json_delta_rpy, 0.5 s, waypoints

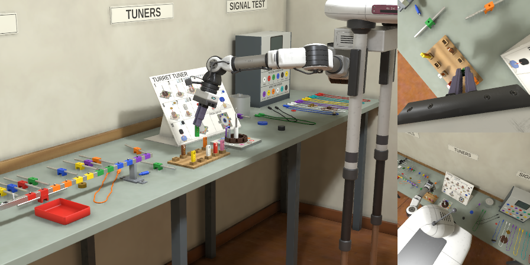R 574 525 125, 18 33 -93, 88 -47 0, 8. Base. Camera -793 2336 659, 58 -78 -24, -80 -60 -1

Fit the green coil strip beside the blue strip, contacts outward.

{"arm": {"position": {"x": -1.4, "y": -66.2, "z": 21.4}, "rotation": {"roll": 0.1, "pitch": -0.3, "yaw": -52.9}, "grip": 0.05}, "base": {"forward": 0.0, "left": 0.1, "turn_left": 0.0}}
